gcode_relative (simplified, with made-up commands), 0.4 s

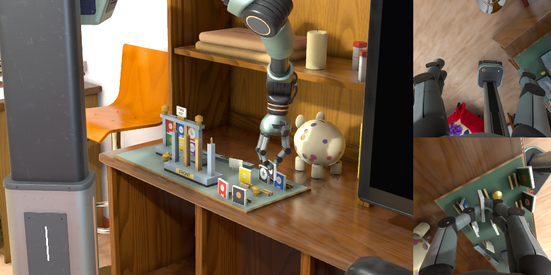R 209 -548 103, -4 8 -100, -38 92 9, 0, tips 0 -9 145, 12 8 147, -12 8 147. L 598 163 285, 0 0 -100, 0 -100 0, 126, tips 0 75 145, 12 -74 147, -12 -74 147. Base. Camera -1648 -490 741, 95 7 -29, 7 -100 0

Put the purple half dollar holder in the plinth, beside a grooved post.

T1 G91 G1 X46.3 Y46.7 Z29.9 A0.4 B1.5 C-16.1 S0.0
